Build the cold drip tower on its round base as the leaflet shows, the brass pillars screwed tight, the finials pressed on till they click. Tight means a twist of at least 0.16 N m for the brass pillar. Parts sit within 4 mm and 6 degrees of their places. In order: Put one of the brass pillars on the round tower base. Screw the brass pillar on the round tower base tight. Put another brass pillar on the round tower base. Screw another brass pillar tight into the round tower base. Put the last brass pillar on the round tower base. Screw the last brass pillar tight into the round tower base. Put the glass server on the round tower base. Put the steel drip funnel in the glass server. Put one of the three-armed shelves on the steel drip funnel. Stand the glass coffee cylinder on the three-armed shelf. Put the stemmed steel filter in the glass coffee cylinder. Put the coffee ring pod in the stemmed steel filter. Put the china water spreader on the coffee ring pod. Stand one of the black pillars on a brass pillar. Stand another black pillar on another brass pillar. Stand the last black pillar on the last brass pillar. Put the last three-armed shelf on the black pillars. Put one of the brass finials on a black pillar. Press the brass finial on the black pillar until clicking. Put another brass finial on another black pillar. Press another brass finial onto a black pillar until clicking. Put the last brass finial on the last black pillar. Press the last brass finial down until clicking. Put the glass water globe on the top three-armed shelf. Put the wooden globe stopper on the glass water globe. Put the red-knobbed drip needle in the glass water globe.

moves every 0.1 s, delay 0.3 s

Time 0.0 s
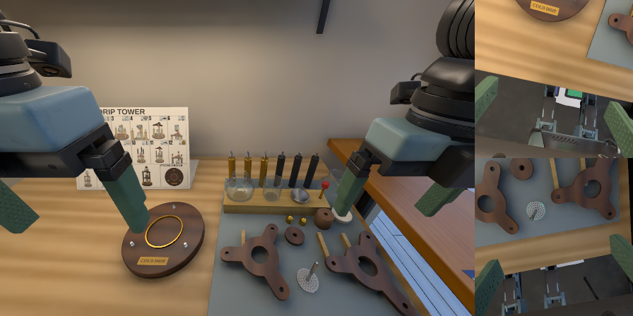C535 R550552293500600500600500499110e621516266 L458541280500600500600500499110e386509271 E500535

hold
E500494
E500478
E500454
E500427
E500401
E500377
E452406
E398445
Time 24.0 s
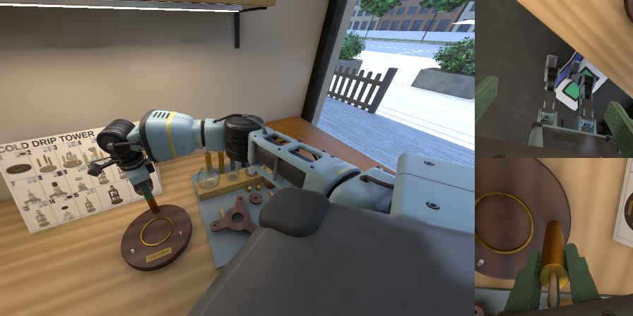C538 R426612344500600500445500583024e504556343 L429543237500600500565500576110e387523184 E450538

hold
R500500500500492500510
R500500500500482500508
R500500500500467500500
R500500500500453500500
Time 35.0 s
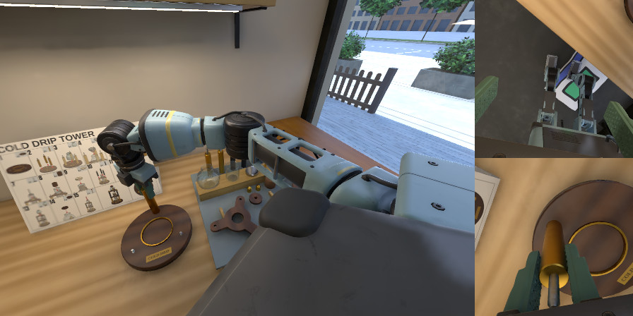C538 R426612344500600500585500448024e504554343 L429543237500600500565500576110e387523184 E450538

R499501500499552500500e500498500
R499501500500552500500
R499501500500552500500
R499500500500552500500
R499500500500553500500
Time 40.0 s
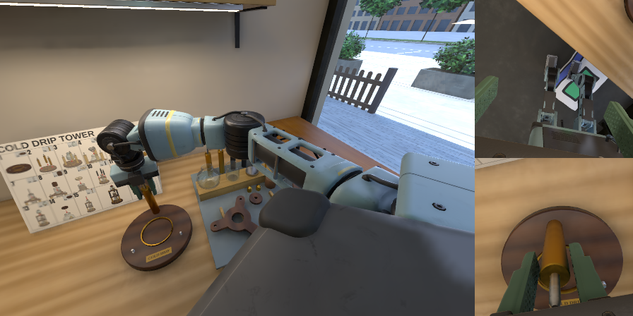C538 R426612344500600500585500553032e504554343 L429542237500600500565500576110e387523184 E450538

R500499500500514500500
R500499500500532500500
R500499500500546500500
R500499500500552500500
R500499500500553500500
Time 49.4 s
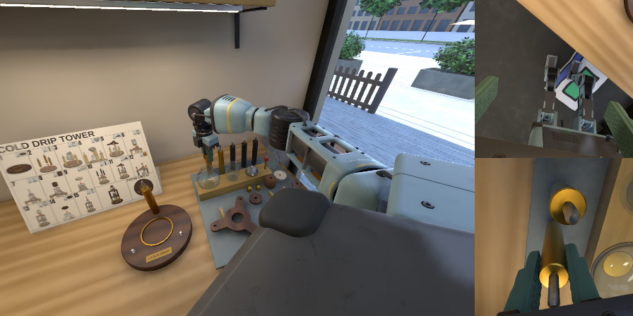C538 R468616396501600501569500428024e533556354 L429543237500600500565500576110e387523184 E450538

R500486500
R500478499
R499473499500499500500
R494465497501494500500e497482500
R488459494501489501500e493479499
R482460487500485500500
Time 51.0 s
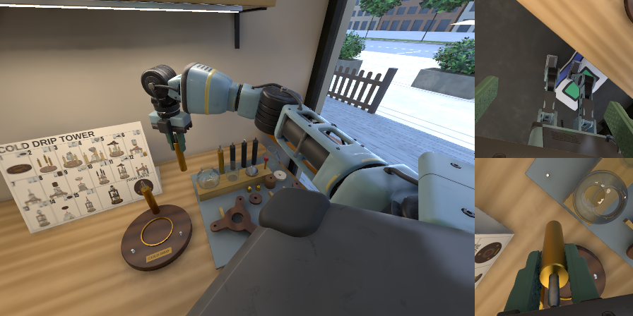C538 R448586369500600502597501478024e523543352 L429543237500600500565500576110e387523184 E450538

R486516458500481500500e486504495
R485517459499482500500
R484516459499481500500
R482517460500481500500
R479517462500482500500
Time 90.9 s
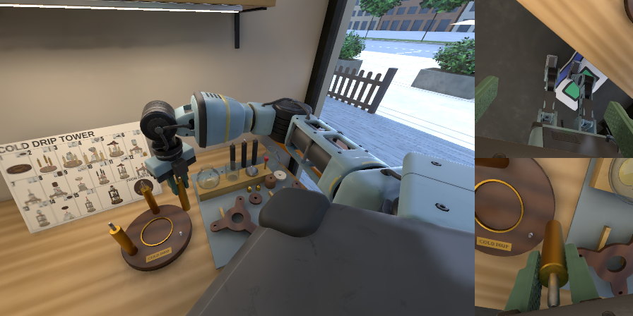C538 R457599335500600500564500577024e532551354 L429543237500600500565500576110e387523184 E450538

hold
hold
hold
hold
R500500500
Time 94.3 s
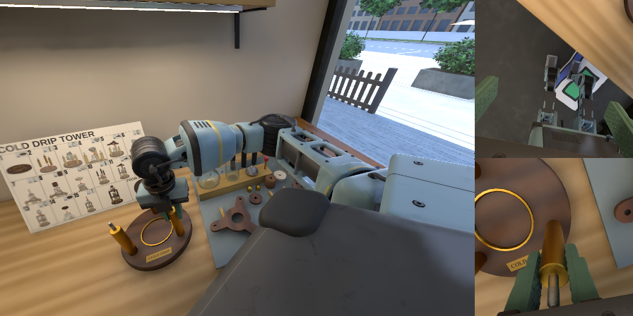C538 R454611323500600500600500510024e525559352 L429543237500600500565500576110e387523184 E450538

R501501500500552500500
R501501500500552500500e501501500
R501501500500553500500
R501501500499553500500
R501501500499553500500
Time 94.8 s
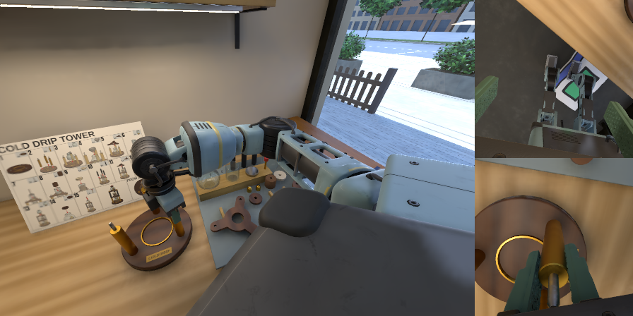C538 R454611323500600500562500421024e526561352 L429543237500600500565500576110e387523184 E450538

R501501500500553500500
R501501500500552500500
R501501500499552500500
R501501500499553500500e501502500
R501501499500553500500
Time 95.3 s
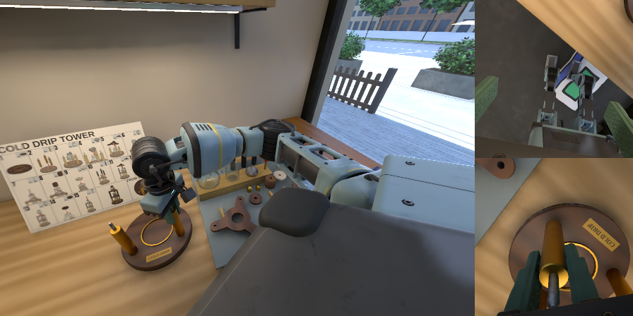C538 R453612323499600500466500406024e526563352 L429543237500600500565500576110e387523184 E450538

R501501499500553500500
R501501499499553500500
R501501499499552500500
R501501499499552500500
R500501499499552500500
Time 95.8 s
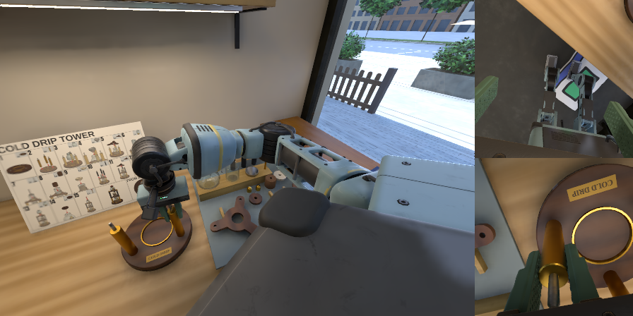C538 R454612323499600500402499478024e526565351 L429543237500600500565500576110e387523184 E450538

R500501499500549500500
R500501500500531500500
hold
hold
hold
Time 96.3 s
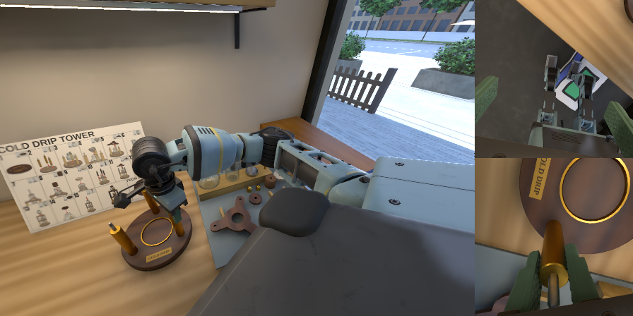C538 R454612323500600500428500569024e525568350 L429543237500600500565500576110e387523184 E450538

R500500500500500500500
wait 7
R500500500500492500510
R500501500500482500508
R500501500500466500500
R500500500500452500500
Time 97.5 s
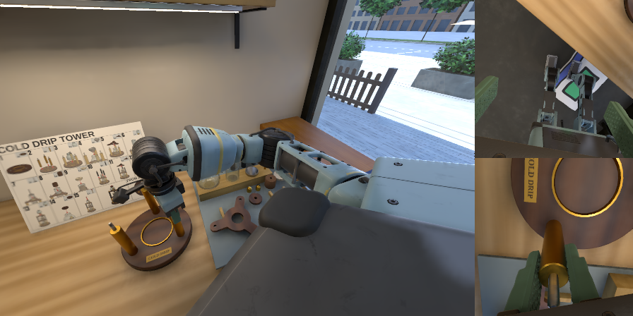C538 R454612323500600500435500576024e525569350 L429543237500600500565500576110e387523184 E450538

R500500500500447500500
R500500500500446500500
R500500500500445500500
R500500500500445500500
R500500500500445500500e501492502
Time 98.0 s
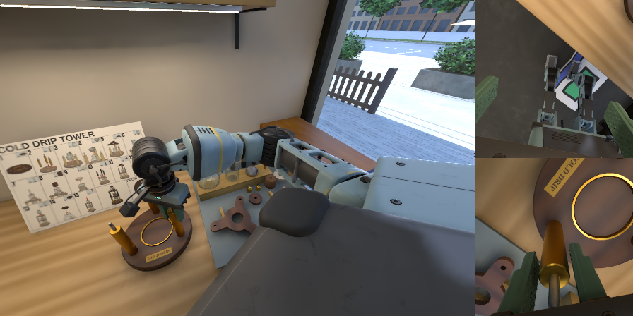C538 R454612323500600500401500516032e525567351 L429543237500600500565500576110e387523184 E450538

R500500500500445501500
R500500500500446501500
R500500500500446500500
R500500500500445500500
R500500500500445500500
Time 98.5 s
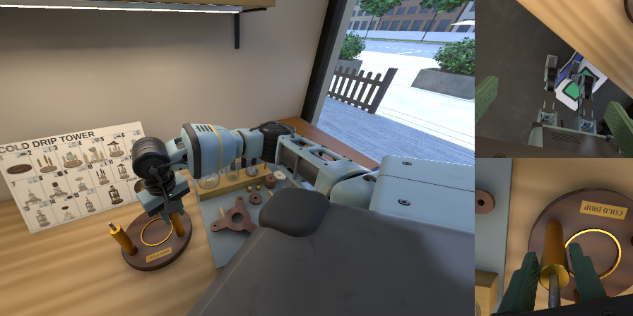C538 R454612323499600500437499422032e526564352 L429543237500600500565500576110e387523184 E450538

R500500500500445500500
R500500500500445500500e500493501
R500500500500446500500
R500500500500446500500
R500500500500445501500
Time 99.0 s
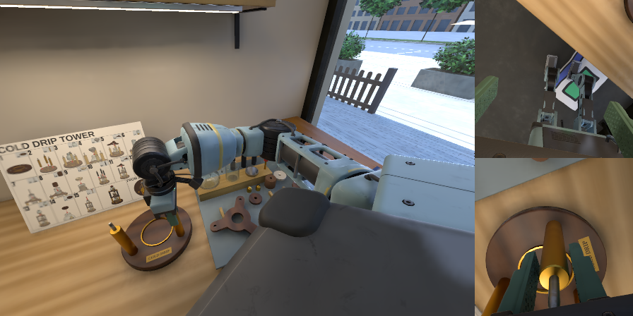C538 R454612323500600499536500407032e526563352 L429543237500600500565500576110e387523184 E450538

R500500500500445501500
R500500500500445500500
R500500500500445500500
R500500500500445500500
R500500500500445500500e499494501
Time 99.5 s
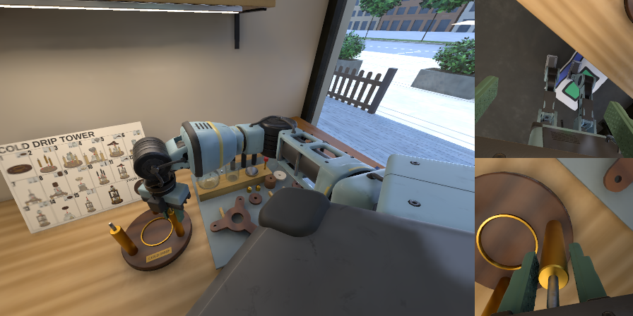C538 R454612323499600499599501484032e526561352 L429543237500600500565500576110e387523184 E450538

R500500500500446500500
R500500500501446500500
R500500500500445500500
R500500500500447500500
R500500500500460501500
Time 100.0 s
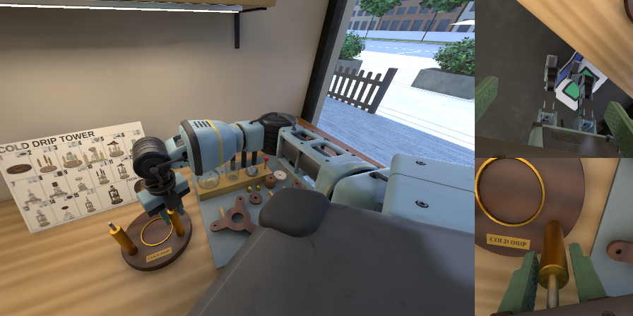C538 R454612323500600499563501577032e526558353 L429543237500600500565500576110e387523184 E450538

R500500500500477500486
R500500500500497500500
R500500500500514500500
R500500500500532500500e500498500
R500500500500546500500
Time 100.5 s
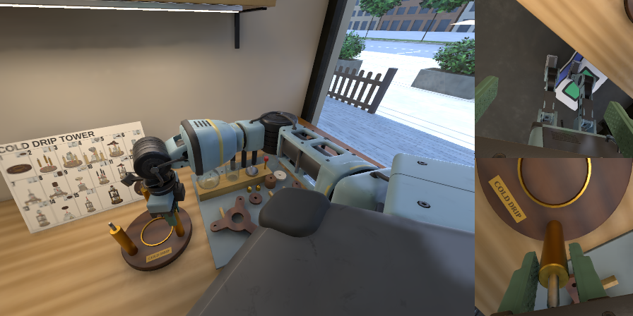C538 R454612323499600499488501599032e526558353 L429543237500600500565500576110e387523184 E450538

R500500500500551500500
R500500500500552500500
R500500500500552500500
R500500500500553500500
R500500500499553500500
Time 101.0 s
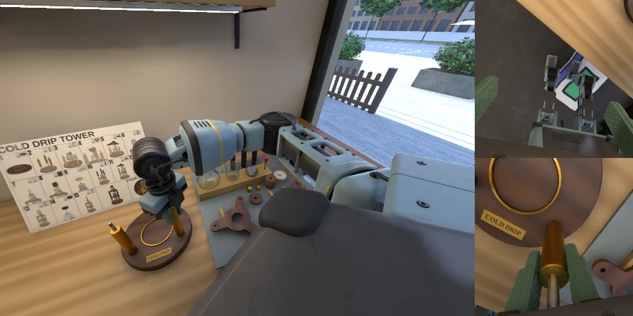C538 R454612323499600500549501587024e526558353 L429543237500600500565500576110e387523184 E450538

R500500500499552500500e500500500
R500500500499552500500
R501500500499553500500
R501500500499553500500
R501500500499552500500
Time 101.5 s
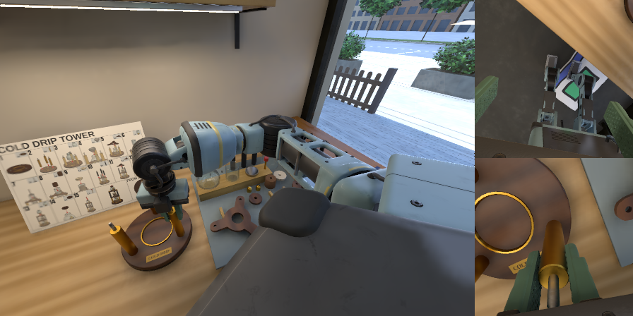C538 R454612323499600500600501506024e526560352 L429543237500600500565500576110e387523184 E450538

R501500500499553500500
R501500500499553500500
R501500500499552500500
R501500500500552500500e500501500
R501500500499552500500
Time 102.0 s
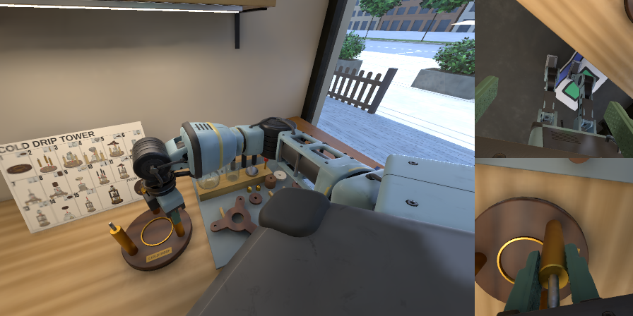C538 R454612323499600500558500419024e526562352 L429543237500600500565500576110e387523184 E450538

R501500500499553500500
R501500500499553500500
R501500500499552500500
R501500500499552500500
R501500500499553500500
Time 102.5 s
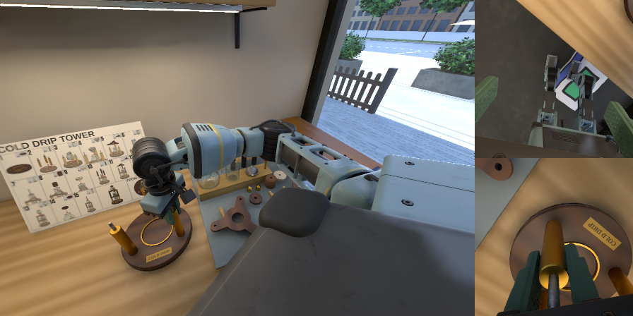C538 R454612323499600500463500407024e526564352 L429543237500600500565500576110e387523184 E450538

R501500500499553500500
R501500500499553500500e500502499
R501500500499552500500
R500500500499552500500
R500500500500552500500
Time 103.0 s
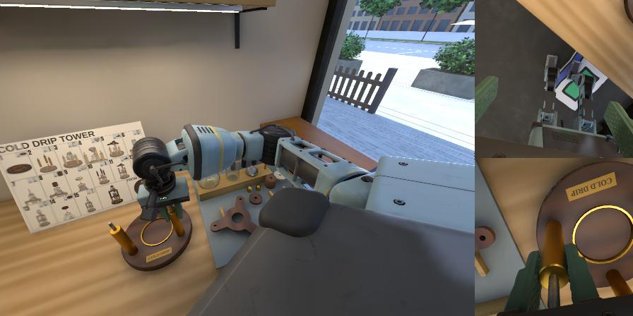C538 R454612323499600500402499482024e526567351 L429543237500600500565500576110e387523184 E450538

R500500500500549500500
R500500500499531500500
hold
hold
R500500500500500500500
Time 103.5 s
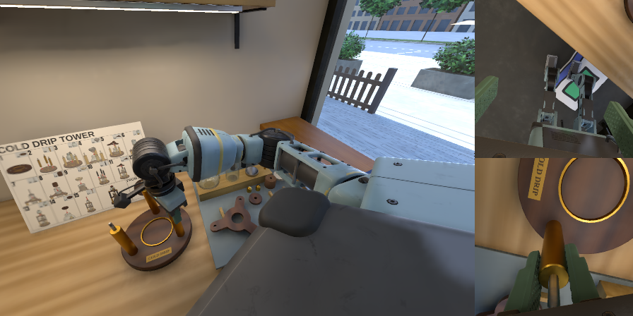C538 R454612323499600500430500571024e525569350 L429543237500600500565500576110e387523184 E450538

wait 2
R500500500500492500510
R500500500500482500508
R500500500500466500500
R500500500500452500500
R500500500500447500500e501492502
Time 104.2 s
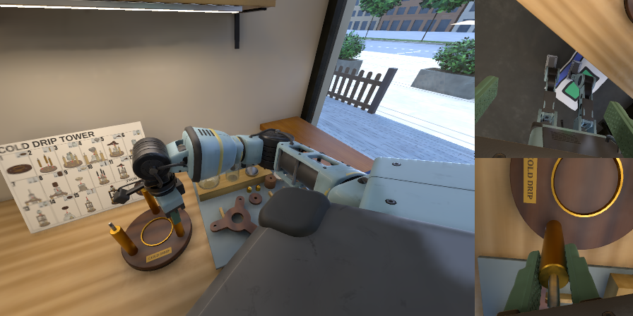C538 R454612323499600500433500574028e525570350 L429543237500600500565500576110e387523184 E450538

R500500500500446500500
R500500500500445500500
R500500500500445500500
R500499500500446501500
R500500500500445501500
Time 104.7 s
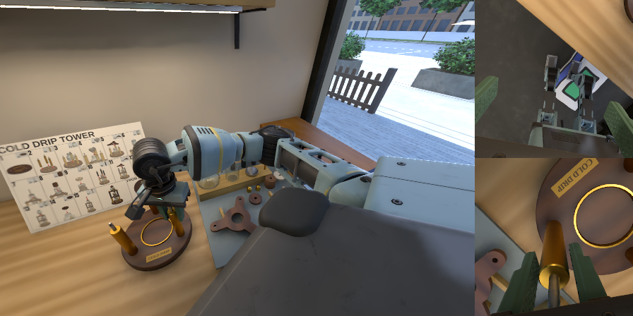C538 R453612323500600500400500498032e525567351 L429543237500600500565500576110e387523184 E450538

R500500500500445500500
R500500500500445500500e499492502
R500500500500445500500
R500500500500445500500
R500499500500445501500
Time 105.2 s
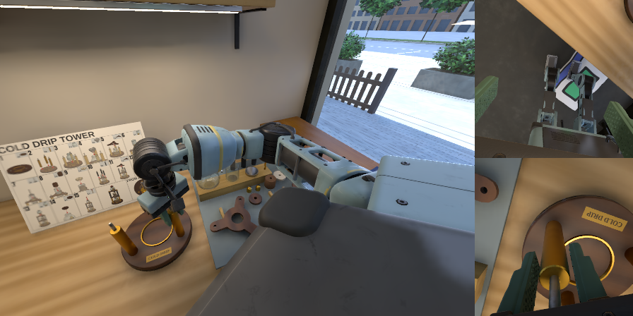C538 R454612323500600499452499413032e526565351 L429543237500600500565500576110e387523184 E450538

R500500500500446500500
R500500500500446500500
R500500500500445500500
R500500500500445500500e501494501
R500500500500445501500
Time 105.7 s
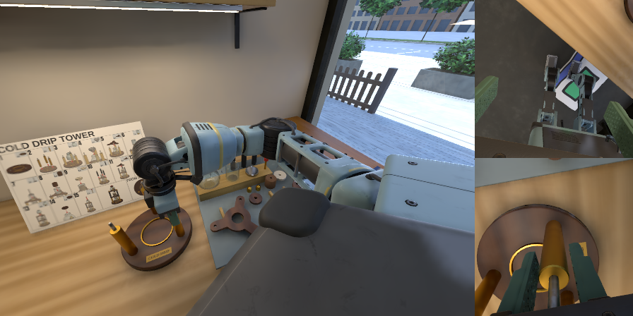C538 R454612323500600499552500414032e526562352 L429543237500600500565500576110e387523184 E450538

R500500500500446501500
R500500500500445500500
R500500500500445500500
R500500500500445500500
R500500500500445500500e500493501
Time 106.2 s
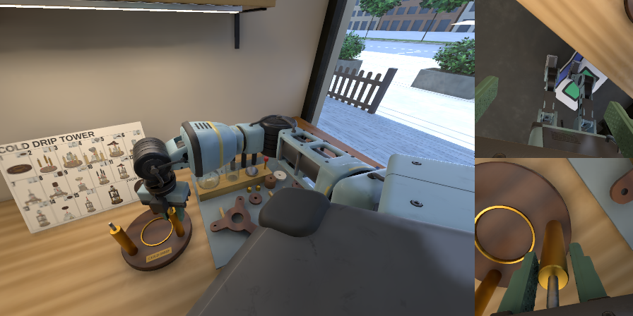C538 R454612323499600499600501501032e526560352 L429543237500600500565500576110e387523184 E450538

R500500500500446500500
R500500500501445500500
R500500500500447500500
R500500500500461500500
R500500500500477500485
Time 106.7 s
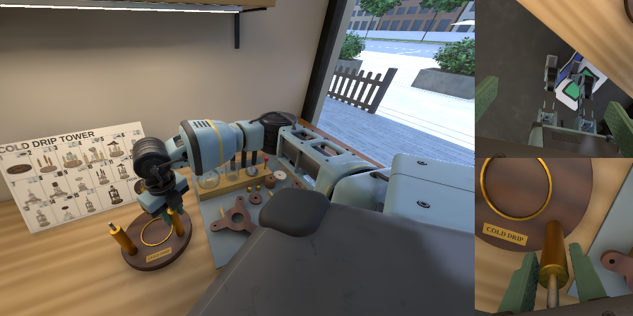C538 R454612323500600499549501587032e526558353 L429543237500600500565500576110e387523184 E450538

R500500500500496500500
R500500500500514500500
R500500500500532500500
R500500500500546500500
R500500500500551500500
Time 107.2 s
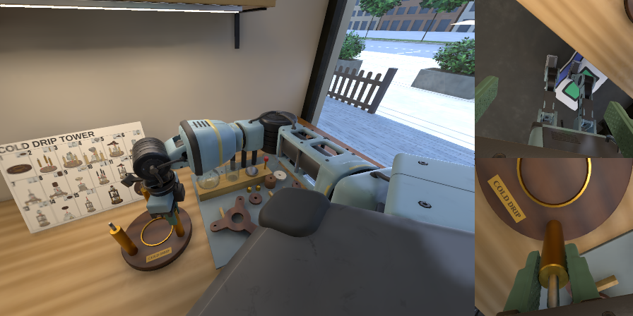C538 R454612323500600499492501600024e526557353 L429543237500600500565500576110e387523184 E450538

R500500500500552500500e500500500
R500500500500552500500
R500500500500552500500
R500500500500552500500
R500500500500552500500
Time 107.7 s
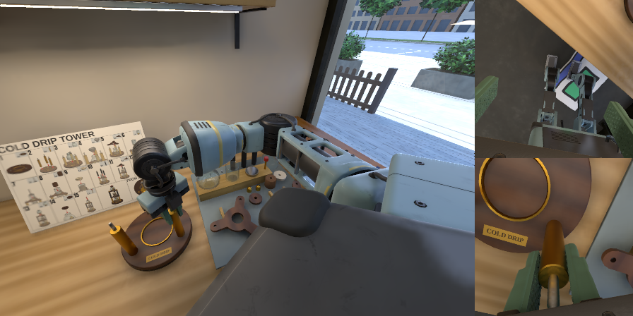C538 R454612323499600499567501574024e526559352 L429543237500600500565500576110e387523184 E450538

R500500500500553500500
R500500500500553500500
R501500500499552500500e500500500
R501500500499552500500
R501500500500552500500
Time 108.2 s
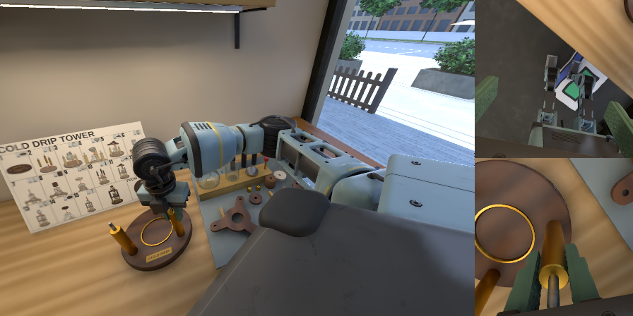C538 R454612323499600500599501483024e526561352 L429543237500600500565500576110e387523184 E450538

R501500500499552500500
R501500500499552500500
R501500500499552500500
R501500500499553500500
R501500500499553500500
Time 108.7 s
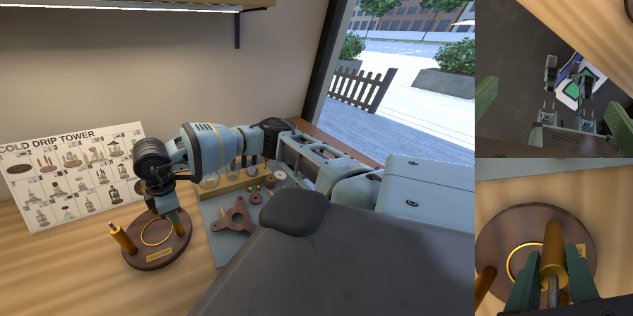C538 R454612323499600500540500408024e526562352 L429543237500600500565500576110e387523184 E450538

R501500500499552500500
R501500500499552500500e501500500
R501500500499552500500
R501500500499552500500
R501500499499552500500
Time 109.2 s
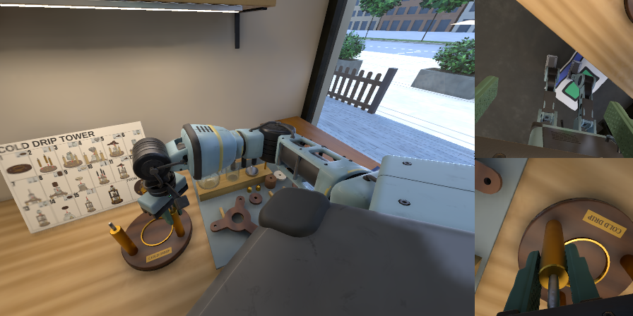C538 R454612323499600500444500417024e526565351 L429543237500600500565500576110e387523184 E450538

R501500499499552500500
R501500499499553500500
R500500499499552500500
R500500500499552500500
R500500500499549500500
